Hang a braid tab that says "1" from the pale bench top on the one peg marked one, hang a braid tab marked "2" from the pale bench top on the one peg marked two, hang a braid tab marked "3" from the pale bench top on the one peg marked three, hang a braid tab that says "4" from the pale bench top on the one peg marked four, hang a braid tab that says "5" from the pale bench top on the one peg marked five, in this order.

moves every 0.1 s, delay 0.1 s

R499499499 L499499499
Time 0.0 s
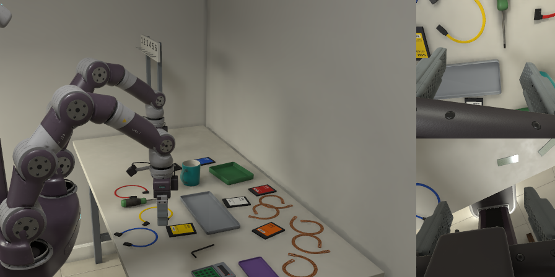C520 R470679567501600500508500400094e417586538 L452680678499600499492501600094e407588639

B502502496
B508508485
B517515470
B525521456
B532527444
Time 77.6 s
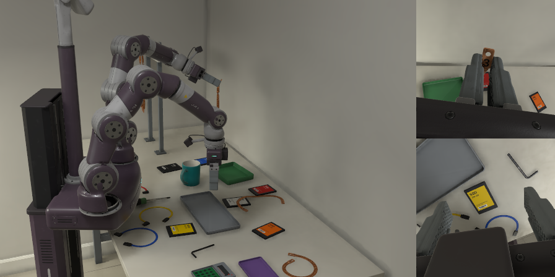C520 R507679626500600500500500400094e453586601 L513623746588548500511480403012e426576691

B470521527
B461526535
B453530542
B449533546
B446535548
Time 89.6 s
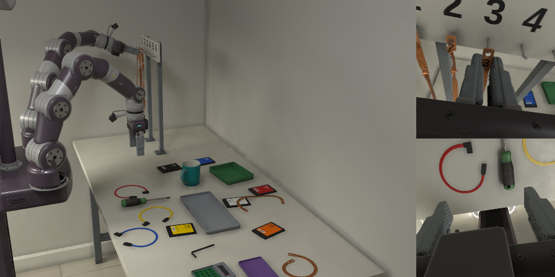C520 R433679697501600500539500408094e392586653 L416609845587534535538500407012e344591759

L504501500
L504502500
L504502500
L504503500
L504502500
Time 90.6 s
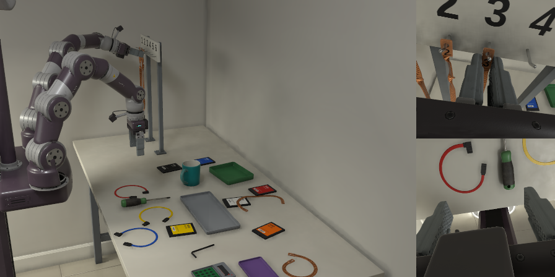C520 R432679697501600500539500408094e392586653 L422612847587534535538500407012e347594762

hold
hold
hold
hold
hold
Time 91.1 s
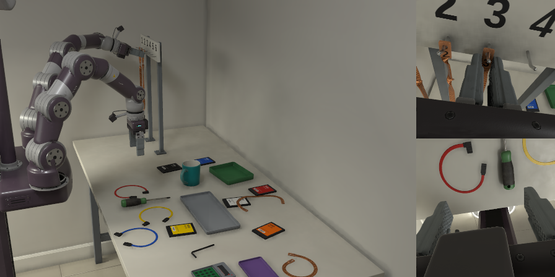C520 R432679697501600500539500408094e392586653 L422612847587534536538500407012e347594762

hold
L499498498
hold
hold
hold
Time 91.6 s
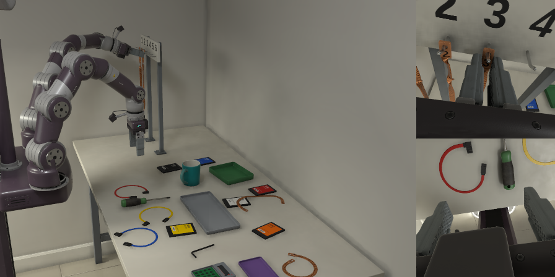C520 R432679697501600500539500408094e392586653 L422612847587534536538500407012e347594762

hold
hold
hold
hold
hold
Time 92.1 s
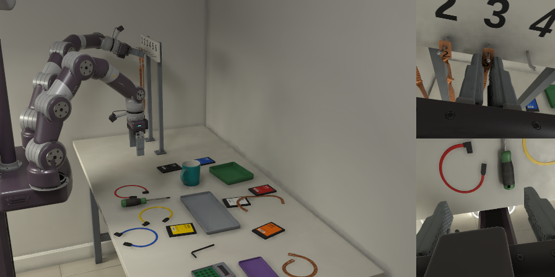C520 R432679697501600500539500408094e392586653 L422612847587534536538500407012e347594762

hold
hold
hold
hold
hold
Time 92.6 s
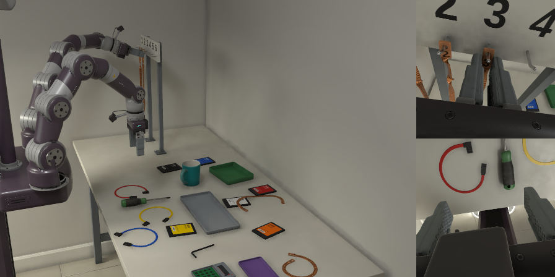C520 R432679697501600500539500408094e392586653 L422612847587534536538500407012e347594762

hold
hold
L499499498500500500512
hold
hold
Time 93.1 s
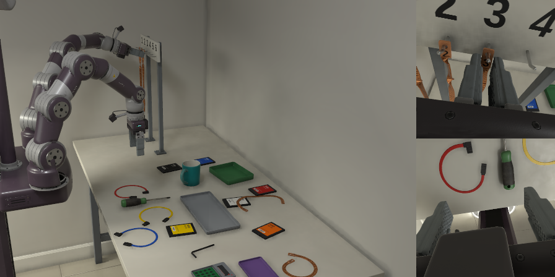C520 R432679697501600500539500408094e392586653 L422612847587534536538500407024e347594762

hold
L497498497
L492498495
L483497491
L473496488
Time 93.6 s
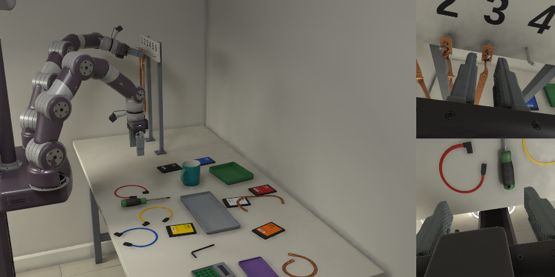C520 R433679697501600500539500408094e392586653 L420612846587534536538500407024e346593761

L462496484499498502514
L452498480497494505500
L456509473493493509500
L472527466490496515500
L494542464489500520500
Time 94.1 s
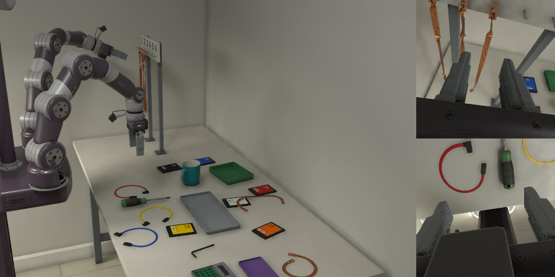C520 R432678697501600500539500408094e392586654 L400614836581544540545498411038e337583747

L514550467490504522500
L525553469491507522500
L528553469492508522500
L528552469494509522500
L526550469496509521500
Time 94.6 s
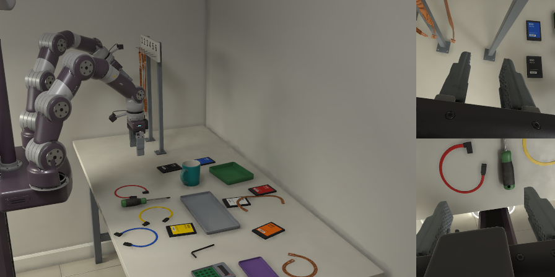C520 R433679697501600500539500408094e392586654 L409642819559577523537499407038e343583744

L526550470498510521500
L526549471500510521500
L526549472502510520500
L525546473503510519500
L522540476503510515500
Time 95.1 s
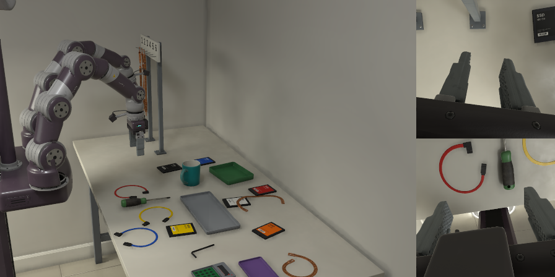C520 R433679697501600500539500408094e392586654 L423669804529595514518510402038e360590748

L519533479501508510500
L514525484500505506500
L509516489500503503500
L504508493
L501502496500501500500
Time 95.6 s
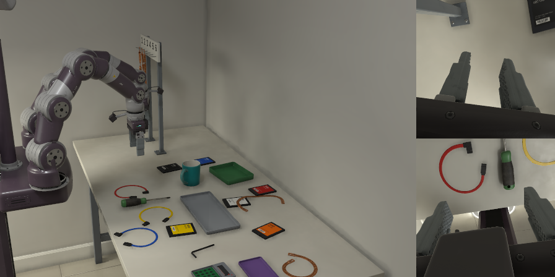C520 R433679697501600500539500408094e392586653 L432684796516598514505513401038e373599748

hold
hold
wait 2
L500499500
hold
hold
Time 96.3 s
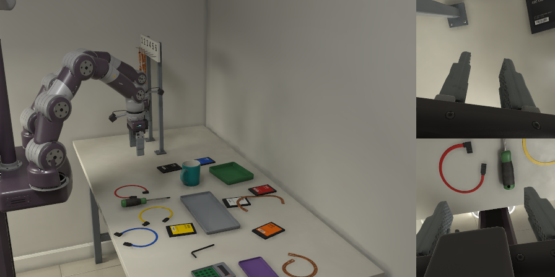C520 R432679697501600500539500408094e392586653 L432684796516598513504513401038e373599748

hold
B502500497
B508499488
B516498474
B524496461
B531494449
